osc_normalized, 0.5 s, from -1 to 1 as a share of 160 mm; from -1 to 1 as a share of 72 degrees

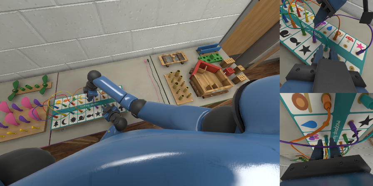R 473 278 84, -10 49 -86, -98 -21 0, 23. L 386 171 73, 73 46 -50, 53 -85 0, 23. Base. Camera 93 -13 769, 45 -9 -89, -20 -98 0

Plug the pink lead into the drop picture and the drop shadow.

[0.258, -0.376, 0.385, -0.054, -0.045, 0.049, 0.51, -0.105, -0.201, 0.186, -0.016, 0.055, -0.100, 0.51, 0.000, 0.000, 0.000]
